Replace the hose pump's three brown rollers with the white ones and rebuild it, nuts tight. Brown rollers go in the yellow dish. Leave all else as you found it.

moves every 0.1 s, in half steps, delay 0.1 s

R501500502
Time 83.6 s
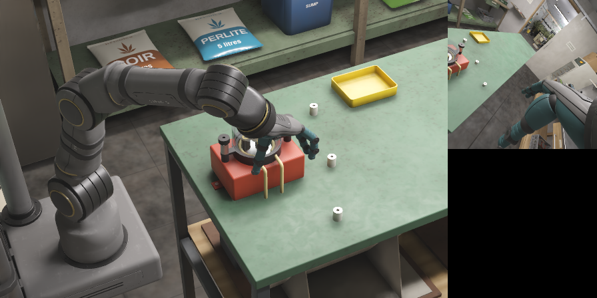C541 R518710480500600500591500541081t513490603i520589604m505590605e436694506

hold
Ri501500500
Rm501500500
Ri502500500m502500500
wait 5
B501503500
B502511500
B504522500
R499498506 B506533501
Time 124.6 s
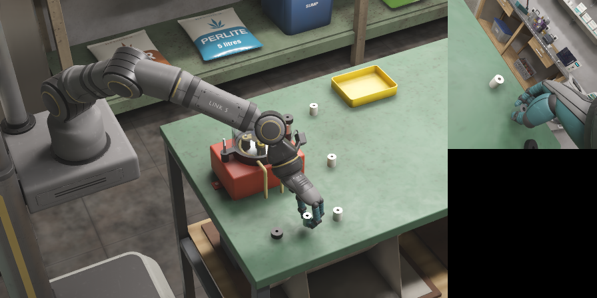C541 R535791522499600500563501422010t513528604i519550605m505551605e444721564

R502514499
hold
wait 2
Rt499511496i500497499
Rt500505499i500498500m500497499
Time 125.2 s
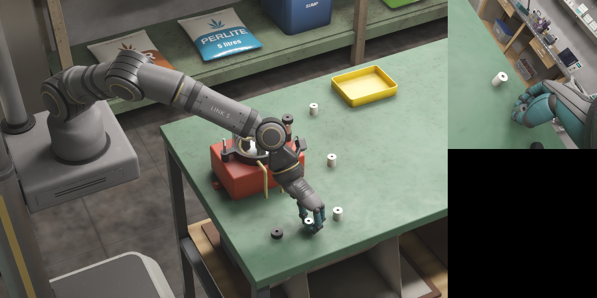C541 R535793522500600500563500422010t513528604i519550604m505551605e445722563

Rt501500500i499500500m500499500
Rt500499500i500501500m500501500
Rt500499500i500502500m500502500
Rt500498500i500503500m500503500
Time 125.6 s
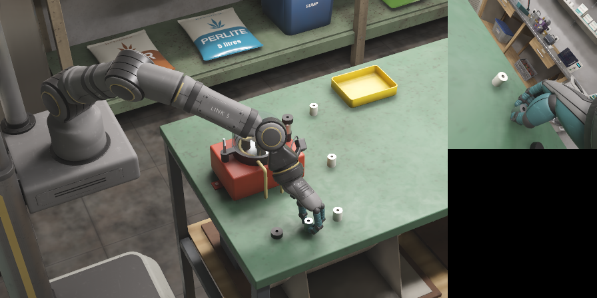C541 R535793522500600500563500422013t514526605i520551605m505553605e445722563

Rt500497500i500503500m500503500
Rt500496500
Ri500502500
Rt499498500i500502500m500501500
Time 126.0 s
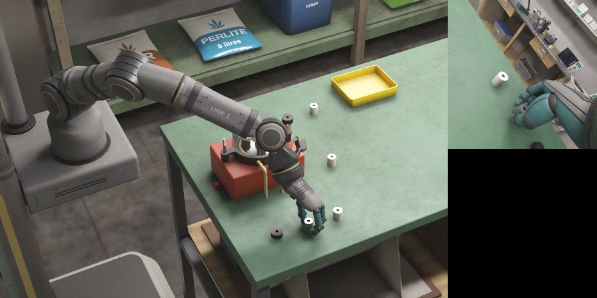C541 R535793522500600500563500422019t513523605i520554605m505556605e445722563

Ri500502500
R500488500
R500470500e491494495
R501452502500502500500t500496500i500505501m500505500
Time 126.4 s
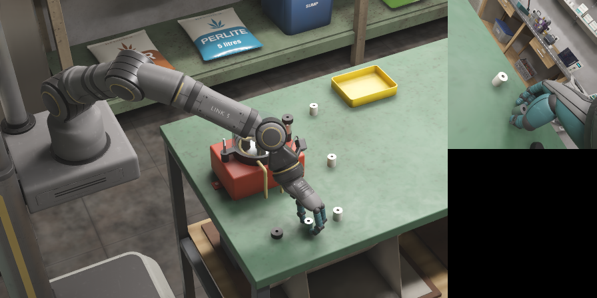C541 R535791522500600500563500423022t513522605i520556605m505556605e444722563

R501442504500506500500
R499434521500516500500t500496500
R494422545500526500500
R488414573500532500500
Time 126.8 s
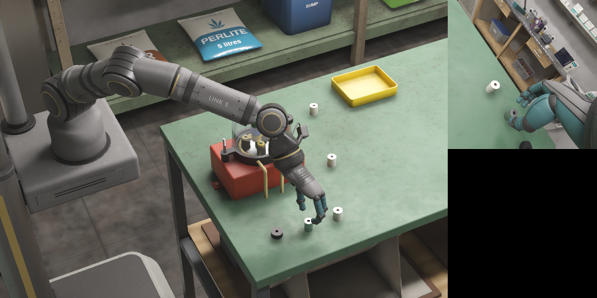C541 R535781525500600500558500418030t512518605i520560606m505561605e443718566

R485410595500534500500
R482412610500534500500
R481416619500532500500
R480422622500530500500
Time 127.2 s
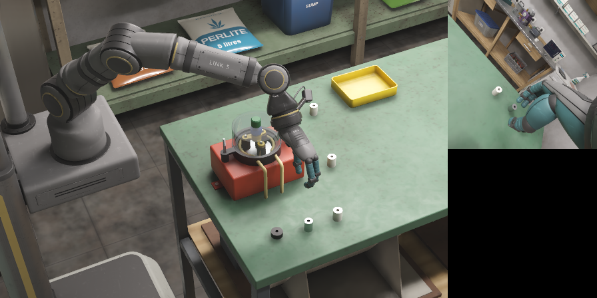C541 R532767541501600500541500409031t512518605i520560606m505561605e441710576

R478428626501530502500e495476552
R479434630501532502500e501484550
R479442633501536502500e509494551
R480460624498538501500e518502549
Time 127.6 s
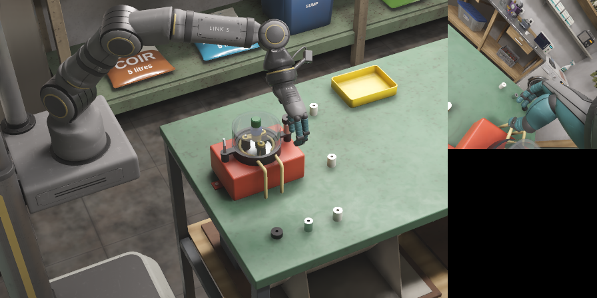C541 R528755564500600500522500402031t512518605i520560606m505561605e441706584

R484482603498540501500
R488510573498534501500
R495532542501524502500
R498546520501514502500
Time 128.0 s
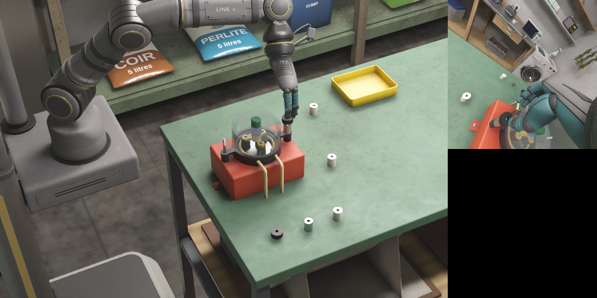C541 R526756575500600500506499400031t512518605i520560606m505561605e444708590

R501550507
R500542500
R500526500
hold
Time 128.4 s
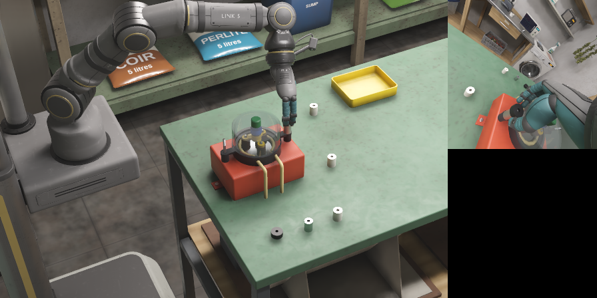C541 R526763576500600500503500400031t512518605i520560606m505561605e446710590

hold
Rt500507500i500493500m500495500
hold
Ri500493500m500495500
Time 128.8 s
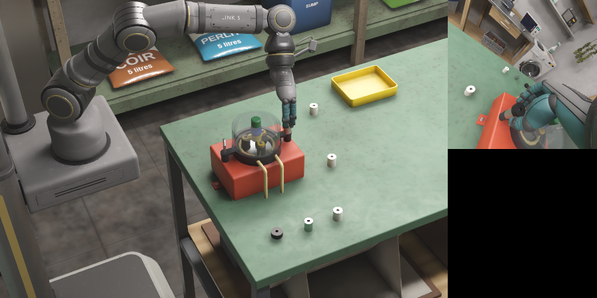C541 R526763576500600500503500400023t513522605i520556606m505558605e446710590

R500500500t500505500i500498499m500495500
Rt500500499m500495500
Rt501506498i500494498m500498499
Rt502516495i499489497m500494497
Rt502522493i498487497m500492496
Rt502520493
hold
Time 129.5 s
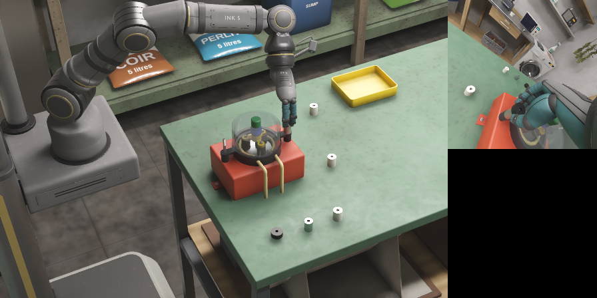C541 R526763576500600500503500400017t512525604i520554606m505555605e446710590

R500500500500488500500i498488496m500492496
R500500500500468500500
R500498500500448500500
R500498500500436500500
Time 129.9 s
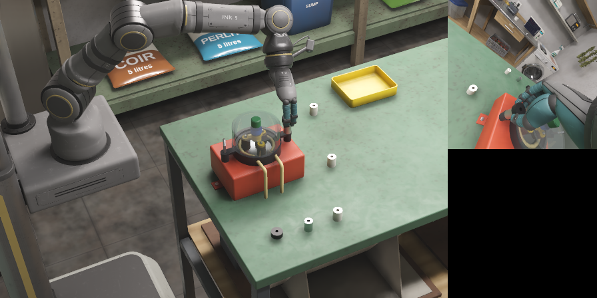C541 R526763576500600500516500401017t512525604i520554606m505555604e443707589

R500498500500430500500
R500498500500428500500
R500498500500440500500
R500498500500462500500
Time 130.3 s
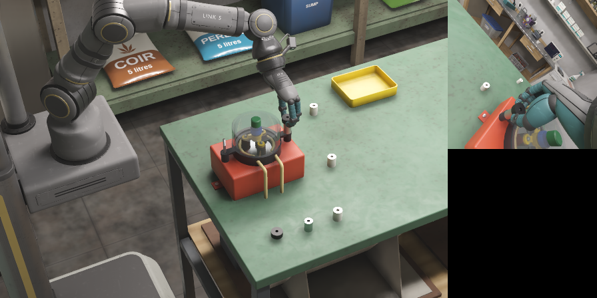C541 R526763576500600500552500414017t513525604i520554606m505554604e434701587

hold
hold
hold
hold
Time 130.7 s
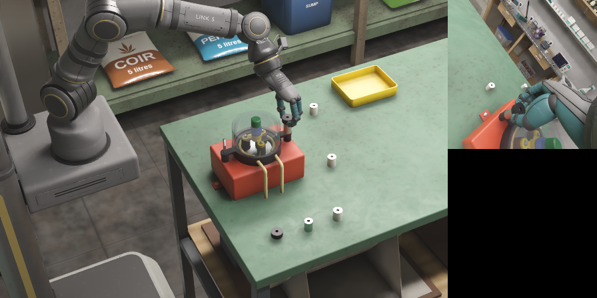C541 R526763576500600500558500419020t513523605i521555606m505555605e432700587

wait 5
Rt501510497i499494498m500496499
Rt500501500i500499500m500499500
Rt500499500i500501500m500501500
R500498500500498500500t500499500i500502500m500502500
Rt500499500i500502500m500502500
Rt500498500i500502500m500503500
Rt500497500i500503500m500503500
Ri500504500m500501500
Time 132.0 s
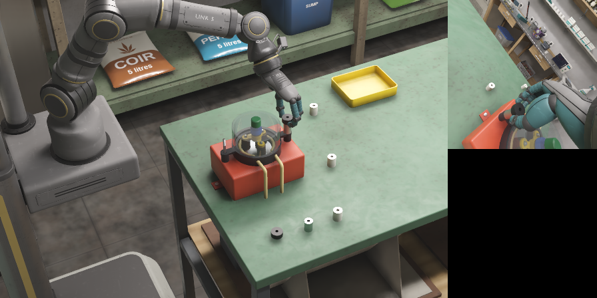C541 R526763576500600500559500419025t512521604i521558606m505559605e432700587

hold
Ri499501499
R501500502500512500500m500501500
R501500502500534500500
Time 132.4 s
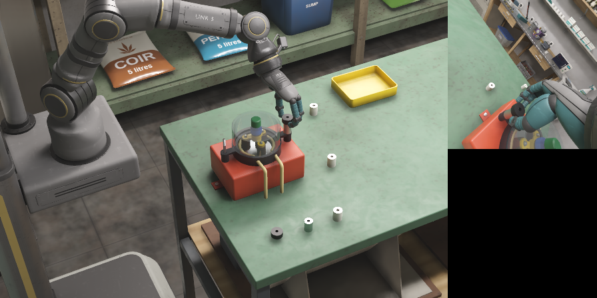C541 R526763576500600500556500417028t512519604i520560605m505559605e432700587

R494500505500542500500e522512503
R480500510e504502505
R484498515500516500500
R505498516
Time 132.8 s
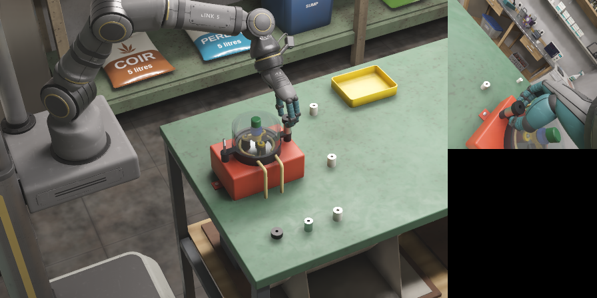C541 R524763577500600500542500409030t512519604i520563605m505560605e434701588

R527498522i500496500
R536500530i500494500
R539500518i500494500m501497500
R537500482i500498500m501493499
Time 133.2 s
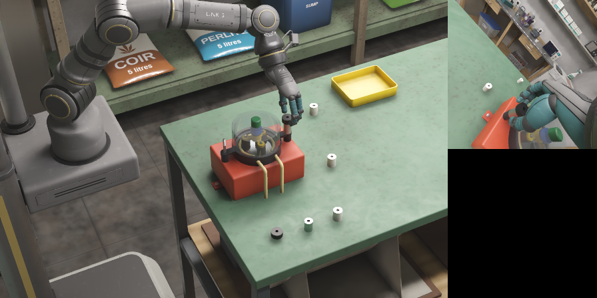C541 R529763580500600500542500409029t512519604i520558606m506563606e439704589

R518500455i500501500m500492499
R488498451m500497499
R465498461m500501500
R459498466
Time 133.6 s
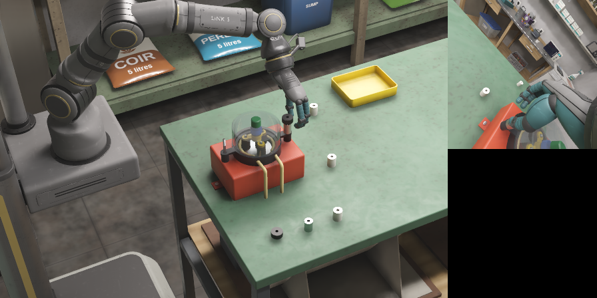C541 R528763574500600500542500409030t517516605i520559606m506559605e438704587

R462500484
R466500519t494505499
R485500542t494509499
R511500547t498505499
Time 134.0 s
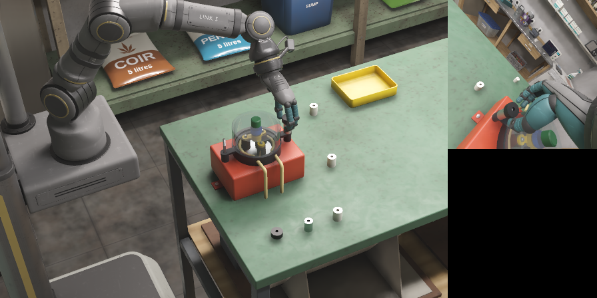C541 R524763575500600500542500409029t512518604i520560606m506560605e434701588

R532500538t500501500e533520500
R538500536e538526501
R539500521t501499500i499496499
R538500483i500498500m500494499
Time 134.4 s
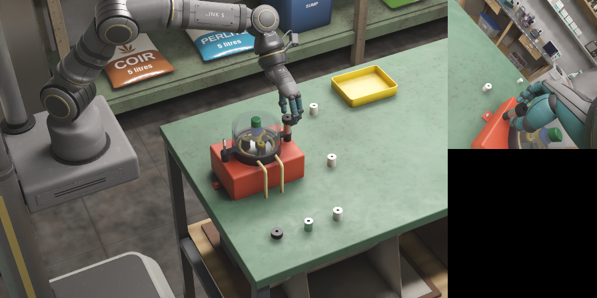C541 R529763580500600500542500409029t512519604i520559605m506563606e439704588

R518500455i500499500m500492498
R488500449i500501500m500497499
R467498460m500501500
R461498467m500501501
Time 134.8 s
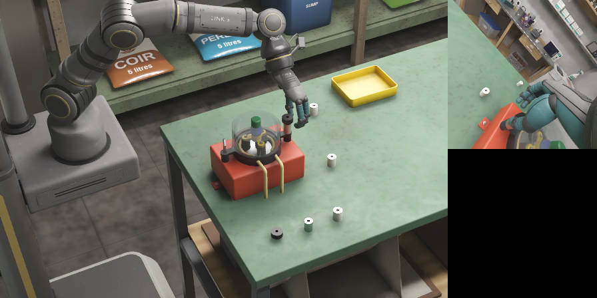C541 R529763574500600500542500409029t516517604i520560605m506559605e438704587

R462500484
R463500518t494506500
R483500543t494509499
R511500547t498506500
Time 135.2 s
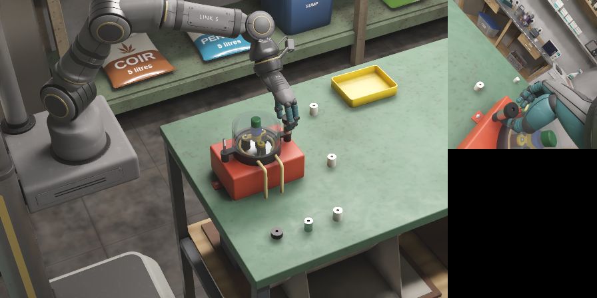C541 R524763575500600500542500409029t512519605i520560605m506559606e434701588

R532500538t500501500
R538500536t501499500i500496500
R539500521m500498499
R537500482t501499500m500494498
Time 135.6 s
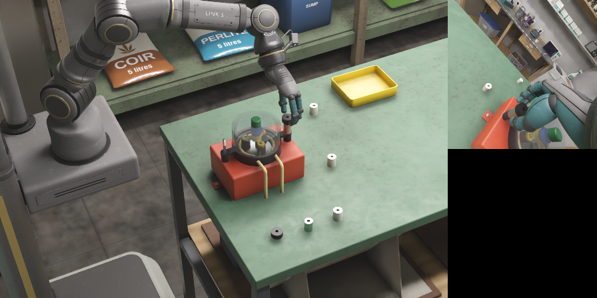C541 R529762580500600500542500409030t512519604i520559606m505563606e439704589

R518500455m500493498e511512479
R489498450
R467498460i500501500m500500501
R461498467m500501501
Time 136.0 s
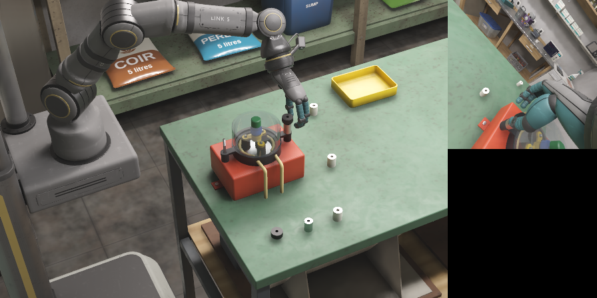C541 R528762574500600500542500409031t518516605i520559606m505559605e438704586

R462500484m500501500
R465500520t493506499
R483500543t494509499
R511500547
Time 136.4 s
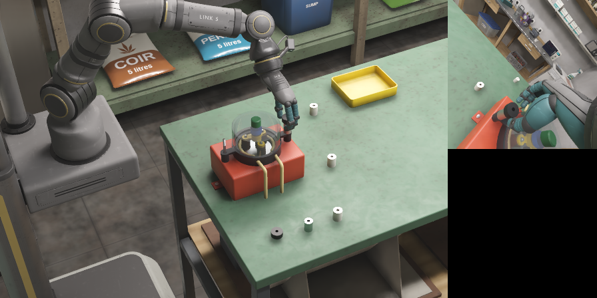C541 R524762576500600500542500409029t511519604i520561606m505560605e434701587

R531500537t501501500
R538500536i500496499
R538500519i500496499
R537502482t501499500m500494499
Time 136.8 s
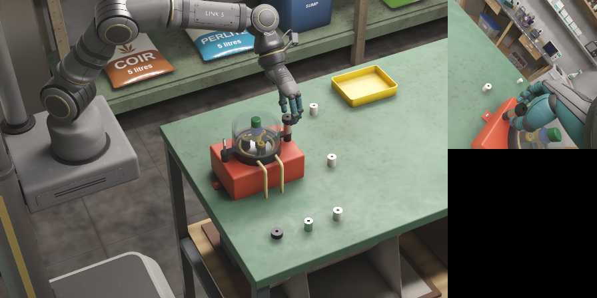C541 R529762580500600500542500409030t512520604i520559605m505565606e439704589

R518500455m500492499
R488500451i500501500m500497499
R467498460m501500500
R460498465m500501500e460476488
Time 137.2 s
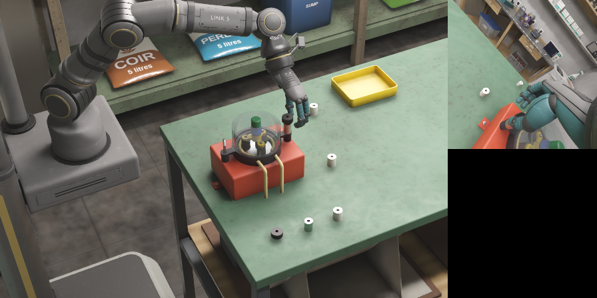C541 R529762574500600500542500409029t516517605i520560605m505558605e438704587

R464498483e467480493
R466500519t493506499
R483500543t494509499
R511500547
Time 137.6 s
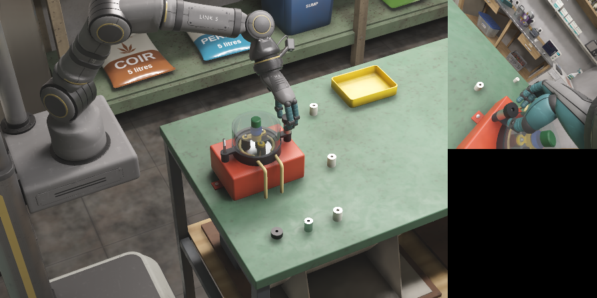C541 R524762575500600500542500409029t512518604i520560605m505559605e434701587

R532500538t500501500
R538500536t501499500i499497500
R539500521i499496500
R537500482i500498500
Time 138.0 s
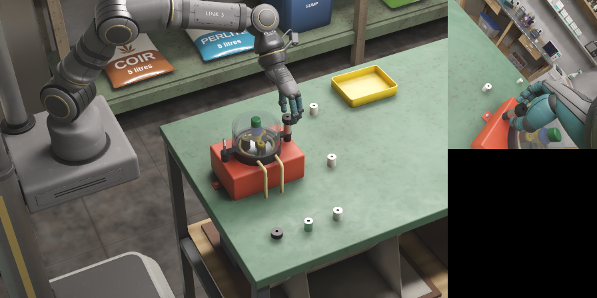C541 R529762580500600500542500409030t512519604i520559605m505563606e439704588

R518500455t501500500m500493499
R488500451
R467498460i500501500m500499500
R461498467m500501500
